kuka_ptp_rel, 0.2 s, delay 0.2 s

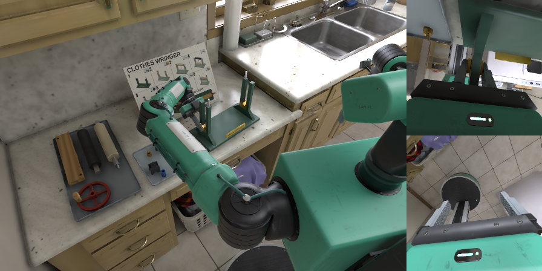R joints 105 63 -78 137 -66 102 -103, 364 -252 279, 0 0 -100, 0 -100 0, 110. L joints 88 27 -114 51 146 -107 48, 618 220 79, -73 -39 -57, 47 -88 0, 29. Torso joints 589. Base. Camera -145 378 856, 67 -13 -73, -20 -98 0

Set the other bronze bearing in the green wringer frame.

R: PTP_REL {A1 -0.02, A2 -0.05, A3 -0.02, A4 -0.08, A5 -0.03, A6 0.01, A7 -0.04}
L: PTP_REL {A1 -0.11, A2 -0.13, A3 0.00, A4 -0.31, A5 -0.03, A6 -0.11, A7 -0.13}
L: GRIP(26.8)
